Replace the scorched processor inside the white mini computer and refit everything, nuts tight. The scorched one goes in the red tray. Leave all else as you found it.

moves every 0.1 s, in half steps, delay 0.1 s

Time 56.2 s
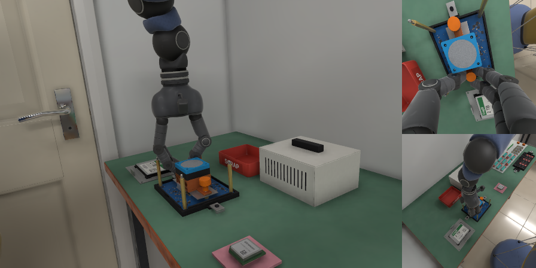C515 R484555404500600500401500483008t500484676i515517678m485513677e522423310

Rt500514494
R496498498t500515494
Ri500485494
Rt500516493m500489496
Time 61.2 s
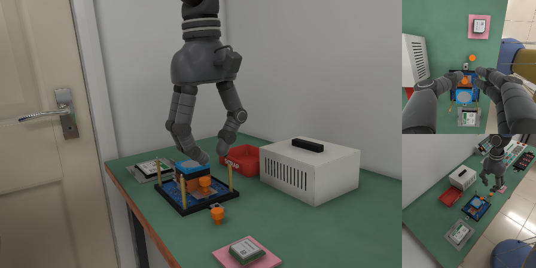C515 R500534369500600500414500450024t500476676i515523678m485522678e518411266

R484458555500478500500
R490500537500486500500e495496538
R494540521
R496572508502498499500
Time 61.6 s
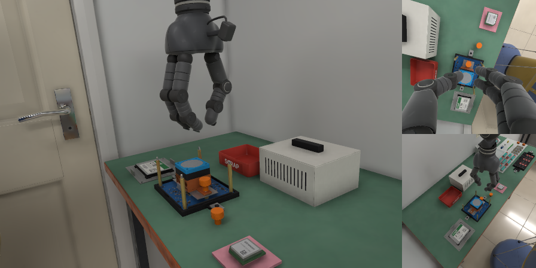C515 R497526380500600500424499435024t500476676i515523678m485522678e514406275

R498592501
R497592500e537548529
R496582501e530542527
R496560501
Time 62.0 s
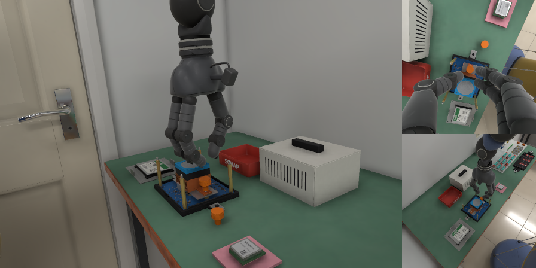C515 R497544381500600500425500434024t500476676i515523678m485522678e521415282

R497536500
R497518500
R497510500
hold
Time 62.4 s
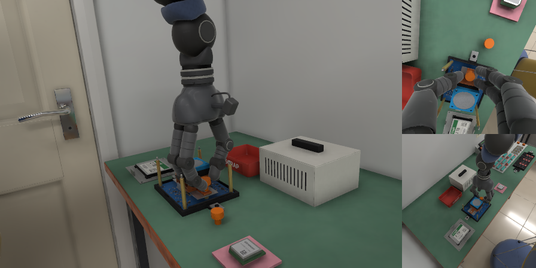C515 R497554381500600500425500434024t500476676i515523678m485522678e525420286

hold
hold
Rt500504500i500495500m500495500
R497498503
Rt500504500i500495500m500494500
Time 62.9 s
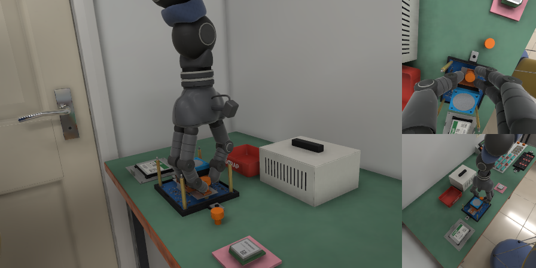C515 R497555381500600500425500434020t500478676i515521678m485520678e526421286

Rt500504500i500495500m500494500
R498496501t500504500i500495500m500494500
Rt500499500i500501500m500494500
R498498501t500503498i500497498m500497498
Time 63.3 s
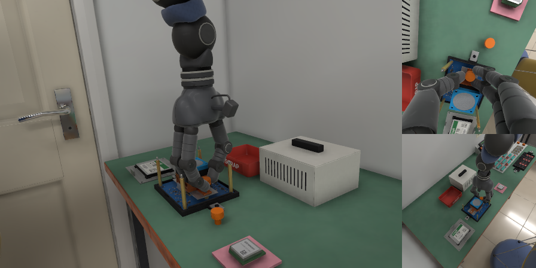C515 R497555381500600500425500434012t500481677i515517679m485515679e525421286

Rt500511495i500491496m500492496
Rt500515494i500489496m500491495
Rt500513495
hold
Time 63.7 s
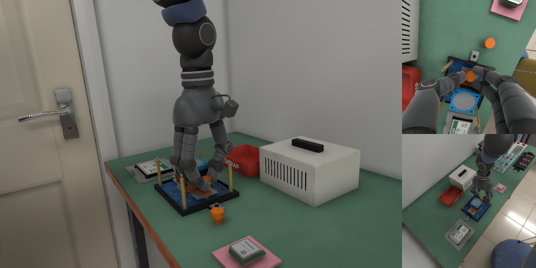C515 R497555381500600500425500434009t500483675i515516678m485513678e526421286

Rt500511496i500489496
hold
hold
R497496503500490500500
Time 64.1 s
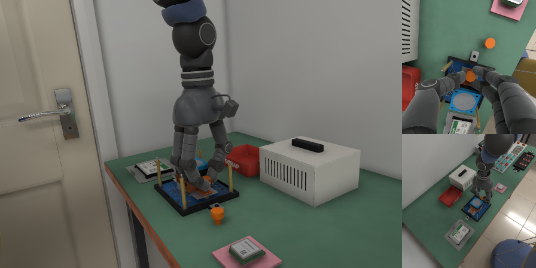C515 R497555381500600500425500434009t500483676i515516678m485513677e526421286

R497492503500482500500
R496492501500482500500
R497494500500486500500
R498492501500492500500
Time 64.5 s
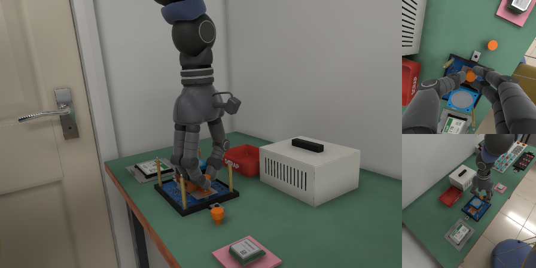C515 R497554381500600500433500426009t500483676i515516678m485513677e525420286

R498488501
R496476501e489484493
R497458500
R501436502499498498500
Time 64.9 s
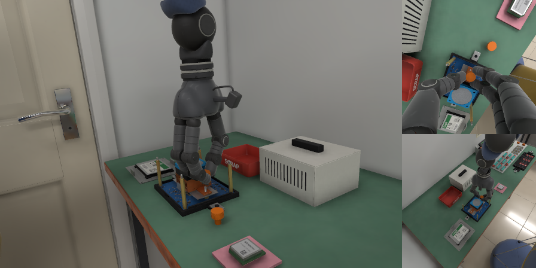C515 R497550381500600500434500424009t500483676i515516678m485513677e524418285

R507426499500496500500
R529444497500488500500t500512495i500488496m500491497
R552474490497478500500t500513495e492490475
R568510490500470500500t500515494i500486495m500489496e504506483
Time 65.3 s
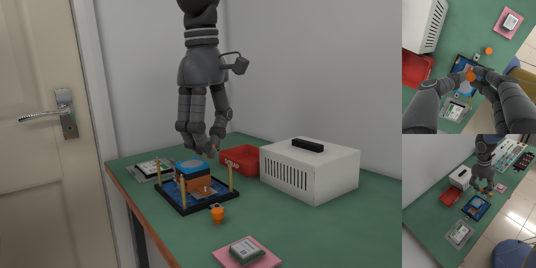C515 R502538380500600500440500420009t500483676i515516678m485513677e519412279

R570538491500466500500t500517493i500485494m500488495e518522490
R556564492499464498500t500516493i500484494e527534504
R535576495500466497500e530540514
R516572497500474497500e528538515
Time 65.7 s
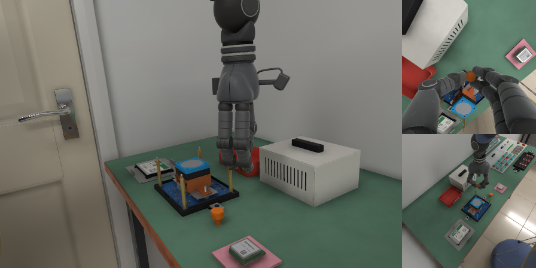C515 R516548378499600500463499407008t500484675i515516678m485512678e522415277

R504560499502482499500e523534515
R500542500
R498524501
R497512500
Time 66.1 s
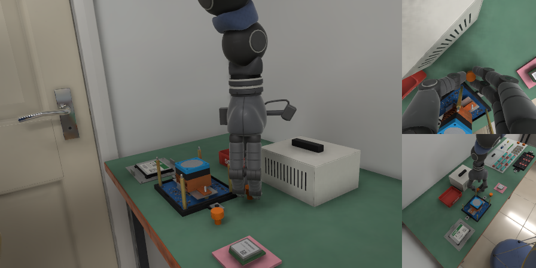C515 R518560378499600500473500404008t500484675i515516678m485512678e527422280

R497506500499500498500
hold
hold
hold
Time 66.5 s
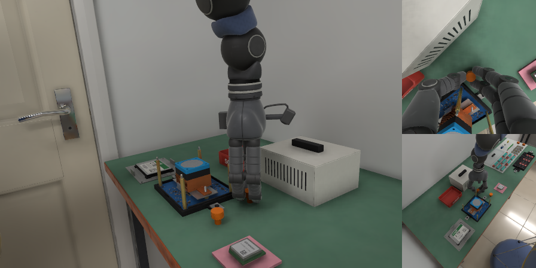C515 R518561378500600500474500404008t500484675i515516678m485512677e527423281

Rt500508497i500492497m500494498
R498500501t500499500i500499500m500499500
Rt500499500i500501500m500502500
Rt500498500i500503500m500503500
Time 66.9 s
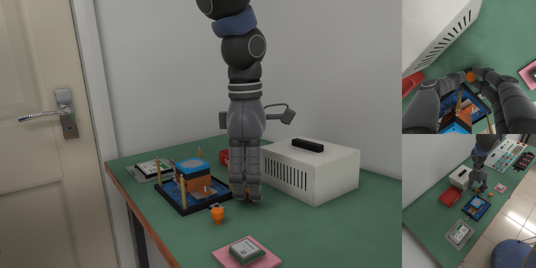C515 R518561378500600500474500404010t500482676i515517678m485513678e527423281

Rt500497500i500504500m500504500
R497496503t500492500i500508500m500511500
R494482502500502500500t500483500i500518500m500522500
R488468505500506500500t500477501i500522500m500525501
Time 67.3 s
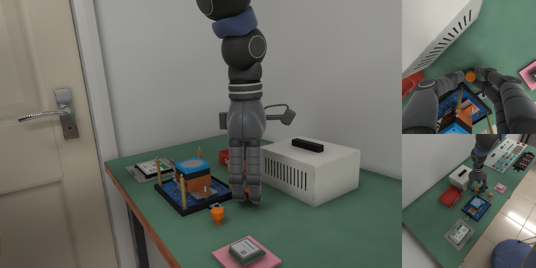C515 R518561378500600500473500404023t500476676i515523678m485520677e527423281

R470452514500522500500t500479501i500521500m500523501
R452440524500540500500e482476507
R439438530500552500500i500506500e480474517
R432442534500558500500e482480525
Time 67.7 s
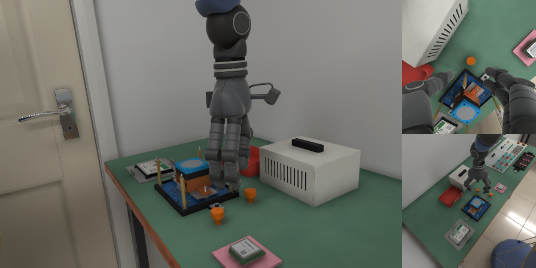C515 R510550382500600500452500412069t500454677i515545678m485545679e524419281

R427452538500560500500e486486533
R426462539498560501500e488492539
R436488533498548501500e498504541
R452518524500532500500e508518538
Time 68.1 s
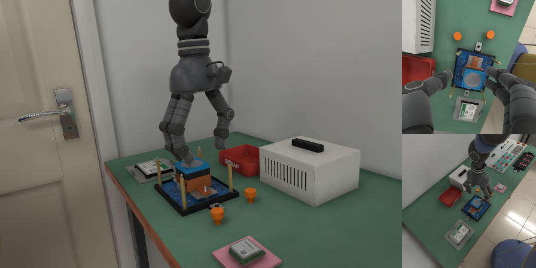C515 R494541390500600500419500441071t500453677i515546678m485547679e520414289

R473546515501516502500e519530531
R488562505501506502500
R496554501
R497534500
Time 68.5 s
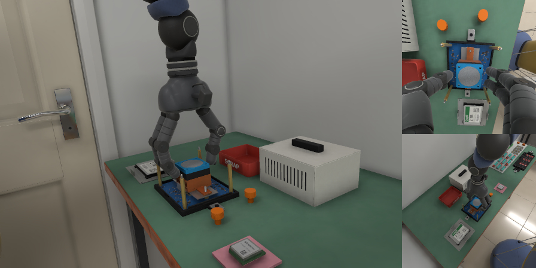C515 R490552392500600500413500451071t500453677i515546678m485547679e523419297

R497518500
R497508500
R498502501
hold
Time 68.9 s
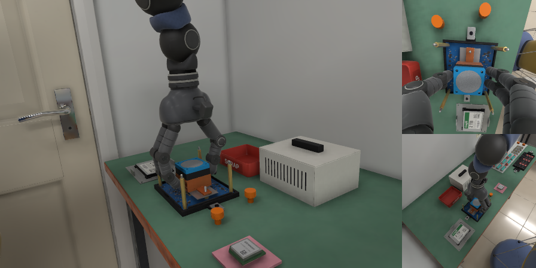C515 R490556392500600500413500451071t500453677i515546678m485547679e525423299

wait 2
Rt500505500i500495500m500495500
hold
R498496501t500505500i500495500m500495500
Rt500506500i500495500m500495500
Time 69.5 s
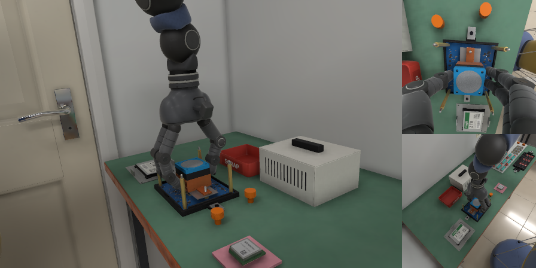C515 R490556392500600500413500451065t500456677i515543678m485544679e525423299

Rt500506500i500495500m500494500
Rt500506500i500495500m500494500
Rt500506500i500495500m500494500
Rt500506498i500496499m500495499
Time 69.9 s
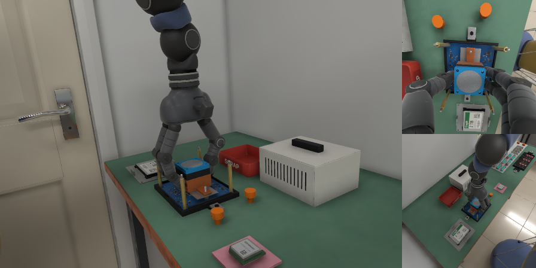C515 R490556392500600500413500451054t500462677i515538678m485538679e525423298

Rt500519494i500486496m500485496
Rt500531489i500476494m500476493
Rt500535487i500473493m500473492
Rt500535487i500473492m500472492
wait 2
R497482500
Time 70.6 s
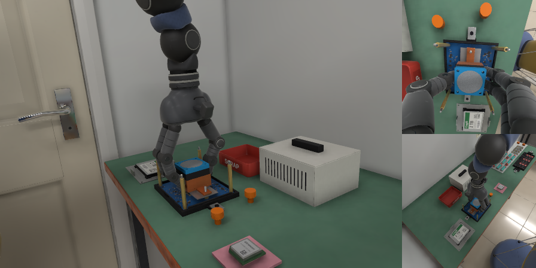C515 R490556392500600500413500451049t500464676i515536678m485536678e525423299

R497462500
R499438498e479466475
R505422493500504500500e476460465
R526424475500516500500e485470442
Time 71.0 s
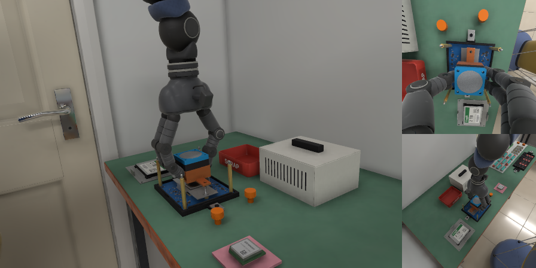C515 R490549392500600500413500451049t500464676i515536678m485536678e522419295

R551440455498528501500e498486423
R569464439498536501500e509502417
R578482435500542500500e512510414
R577498433499544498500e514518420
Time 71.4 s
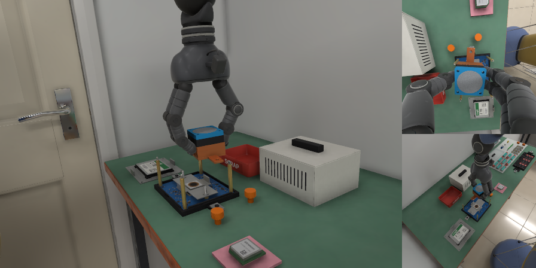C515 R501536382500600500405500469049t500464676i515536678m485536678e521414279

R577506433499544498500e515526425
R577516433499544498500e519532429
R572526437499544498500e520536436
R562548446499538498500e523542452
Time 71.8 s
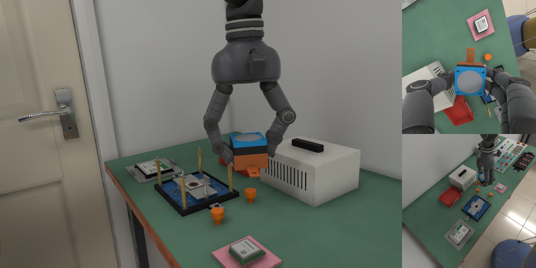C515 R519538367500600501400500502049t500464676i515536678m485536678e525420261

R551566455499532498500e527550467
R528576474499520498500e529550488
R509572492e528544505
R498552501e521532509
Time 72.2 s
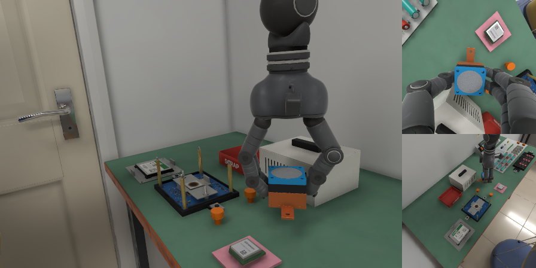C515 R531552357499600500404499526049t500464676i515536678m485536678e530430254

R496528501e512520505
R496510501e506512500
R496504501500500500500e504510499
R497502500e504508499
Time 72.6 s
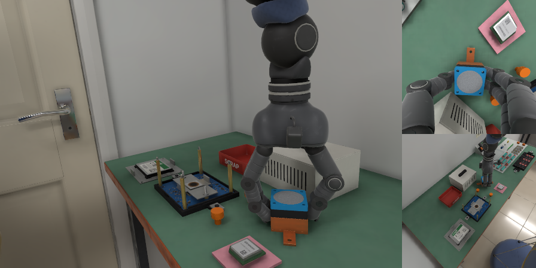C515 R531561357500600500404500526049t500464676i515536678m485536678e533434255

Re503506500
hold
R496502501
R496504501t500526492i500479495m500479495
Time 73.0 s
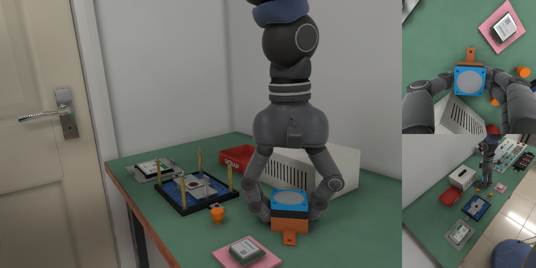C515 R531561357500600500404500526049t500464676i515536678m485536678e533434255

R496502501t500509498i500493499m500493499
R496500501t500499500i500501500m500501500
Rt500498500i500502500m500502500
R497498500t500497500i500503500m500503500
Rt500497500i500504500m500504500
R497492500t500487500i500512500m500511500
R496478501m500511500
R495462504
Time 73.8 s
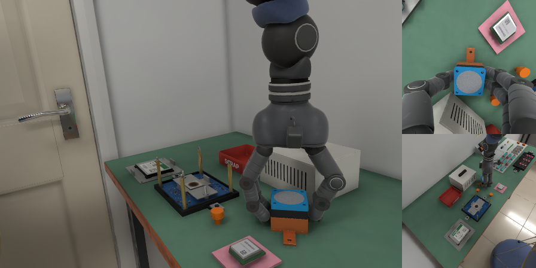C515 R531560357500600500404500526063t500457677i515543678m485542678e533434255

R486440512500496500500e482468500
R474426522500488500500e475456508
R451434541500474500500e479458531
R434454558500464500500e484466553
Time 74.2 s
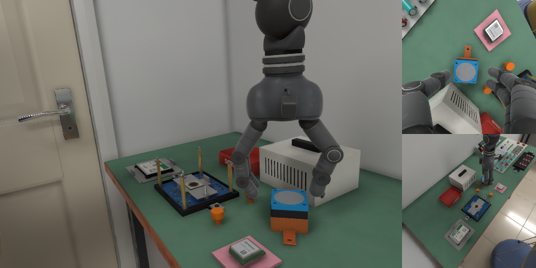C515 R528549359500600500403500522079t500449676i515550678m485550678e529427255

R423472567500458500500e488474567
R422486568500456500500e489480571
R422496568500456500500e492486577
R422504565500458500500e493492579
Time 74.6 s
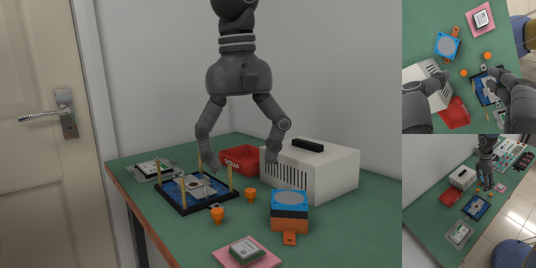C515 R512542373500600500400500491079t500448676i515550678m485550678e525419270

R420514567501456502500e494500583
R425528563501458502500e497508581
R442546549501470502500e506522573
R460560533501482502500e515534558
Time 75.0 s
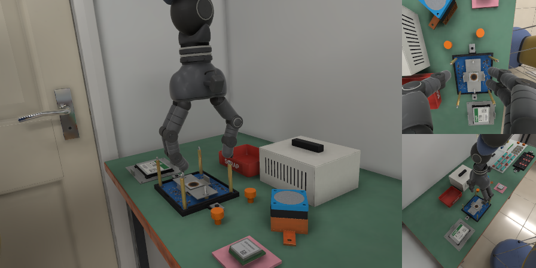C515 R495546388500600500409500459079t500448676i515550678m485550678e523417290

R479554515501490502500
R493538504
R497520500
R498508501
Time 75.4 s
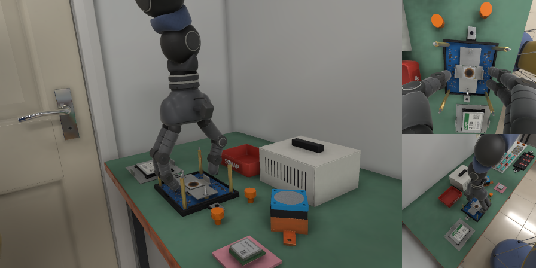C515 R490557392500600500413500450079t500448676i515550678m485550678e525423299

hold
hold
hold
Rt500504500i500496500m500496500
Rt500505500i500495500m500495500
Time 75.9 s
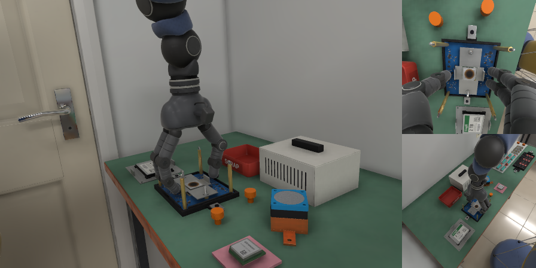C515 R490559392500600500413500451079t500449676i515550678m485550678e526424300

R497498500t500505500i500495500m500495500
Rt500505500i500495500m500495500
Rt500505500i500495500m500495500
Rt500505500i500495500m500495500
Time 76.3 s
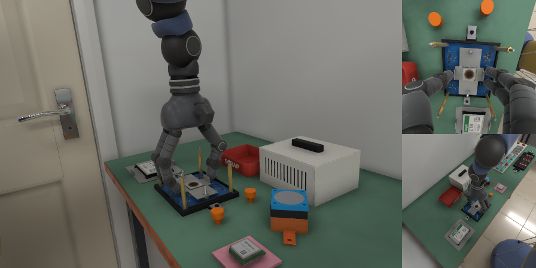C515 R490559392500600500413500451067t500455677i515544678m485544678e526424299

Rt500500501i500499500m500495500
Rt500503500i500498500m500497500
Rt500510498i500493499m500494499
Rt500516496i500489498m500490498
Rt500516497i500489498m500489498
R498498501t500516497i500487498m500487498
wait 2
R497482500
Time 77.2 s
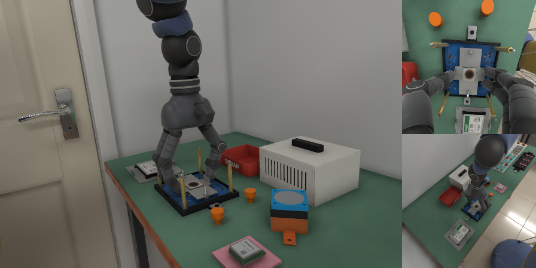C515 R490559392500600500413500451062t500458676i515542678m485542678e526424299

R497464500
R497444503
R498432510e476464484
R499424530e469460500
